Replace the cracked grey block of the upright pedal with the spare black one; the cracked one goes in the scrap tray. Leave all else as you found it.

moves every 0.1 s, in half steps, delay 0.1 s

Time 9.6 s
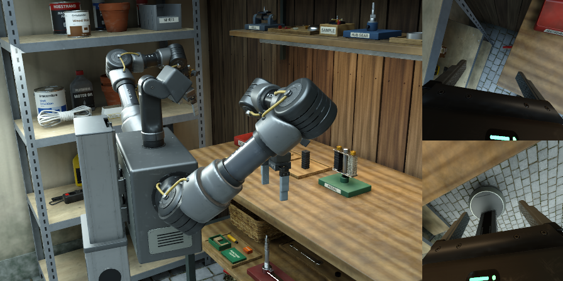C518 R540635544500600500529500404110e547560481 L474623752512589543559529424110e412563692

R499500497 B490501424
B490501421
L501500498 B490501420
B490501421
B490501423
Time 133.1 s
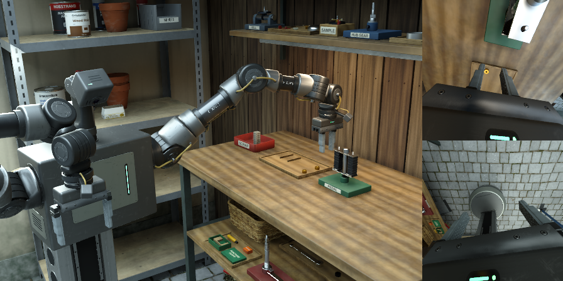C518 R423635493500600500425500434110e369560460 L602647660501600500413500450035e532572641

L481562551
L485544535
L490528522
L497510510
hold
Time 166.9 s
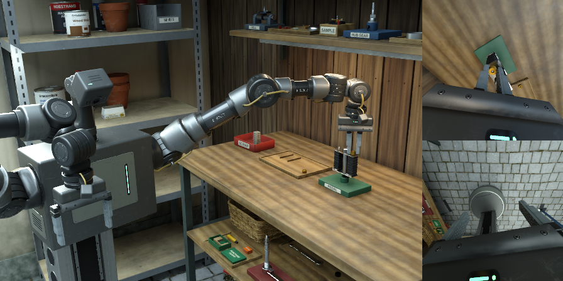C518 R423635493500600500425500434110e369560460 L617635624500600500403500524025e540577620

L501500498500392500500e503508483
L501500498500382500500
L500500500502382501500
L499500502502382501500e514528478
L500500500500380500500
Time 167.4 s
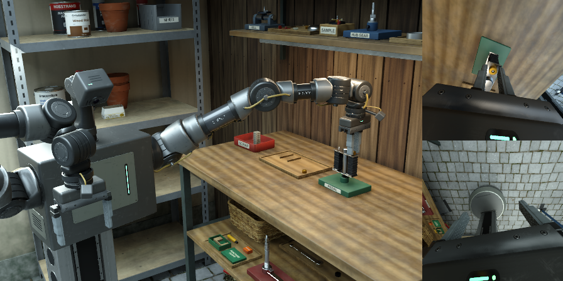C518 R423635493500600500425500434110e369560460 L617635624500600500428500431024e541580617

L498500499500398500476
L498500499502482501500e504508493
L500500500502568501500
L499498502500610500500
L499498502500620500500
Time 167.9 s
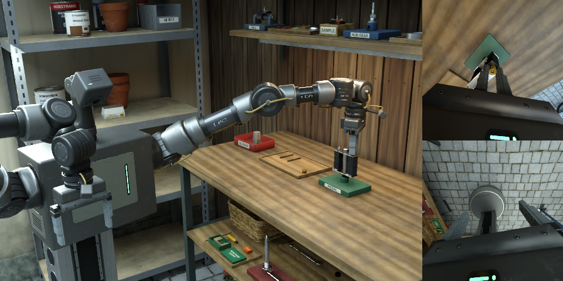C518 R423635493500600500425500434110e369560460 L617636623500600500442500418017e543583614

L499498502500622500500
L499498502500620500500
L500498500500620500500
L500498500500604500510
L499498502500524500508
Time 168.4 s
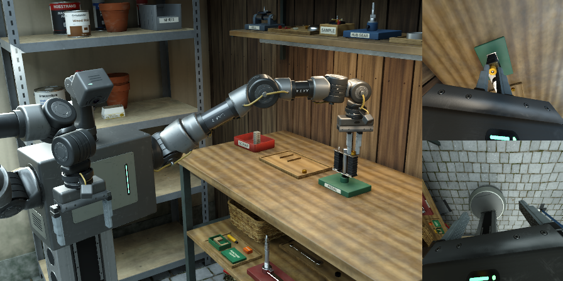C518 R423635493500600500425500434110e369560460 L617636623500600500401500514017e540577619

L499498502500434500500
L500498500500388500500e506510485
L500500500500380500500
L500500500500382500500e512524482
L500500500500382500500
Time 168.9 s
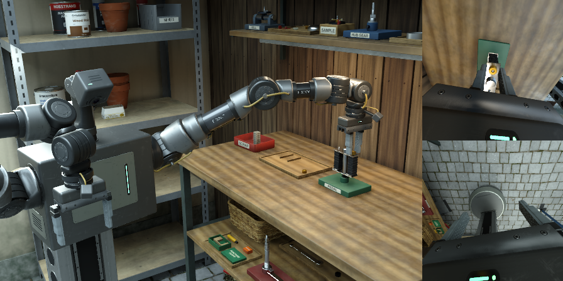C518 R423635493500600500425500434110e369560460 L617635624500600500415500448027e540579617

L500500500500382500500
L498500499500398500476e515534481
L498500499500480500500
L500500500502570501500
L500500500502614501500
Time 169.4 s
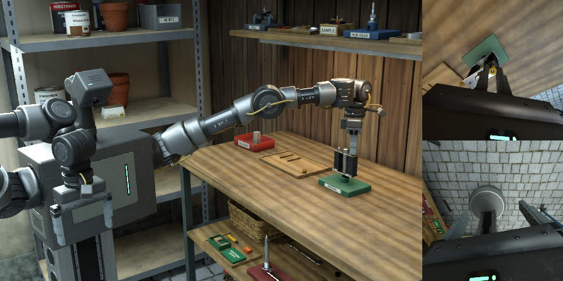C518 R423635493500600500425500434110e369560460 L617635623500600500461500408017e543585614

L499500502500622500500
L500500500500620500500
L500500500500620500500
L500500500500622500500
L500500500500604500510
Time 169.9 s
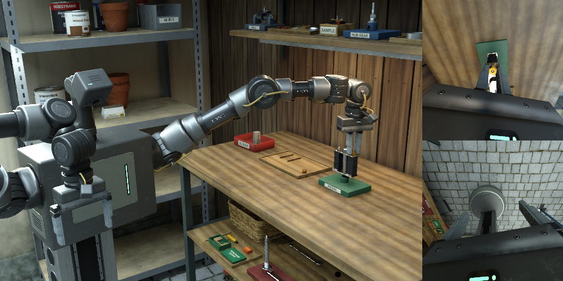C518 R423635493500600500425500434110e369560460 L617635624500600500400500495017e540578618

L500500500500520500507
L500500500500464500500
hold
hold
hold
